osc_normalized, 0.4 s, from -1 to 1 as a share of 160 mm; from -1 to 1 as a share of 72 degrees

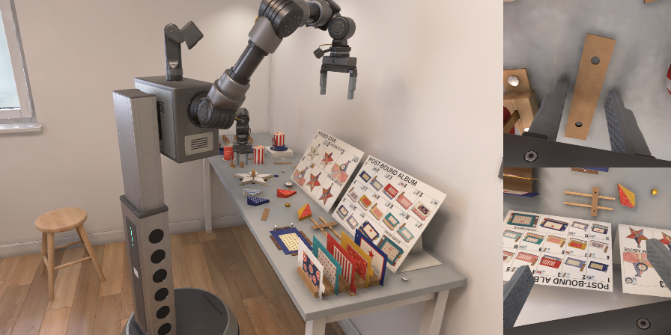R 418 -475 543, 0 0 -100, 0 100 0, 110. L 630 357 13, 0 0 -100, 79 -62 0, 37. Base. Camera -588 -1306 731, 58 74 -34, 79 -61 1

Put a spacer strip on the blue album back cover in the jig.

[0.000, 0.000, 0.000, 0.000, 0.000, 0.000, -1.00, -0.004, 0.004, -0.003, 0.000, 0.000, 0.000, 0.99, 0.000, 0.000, 0.000]
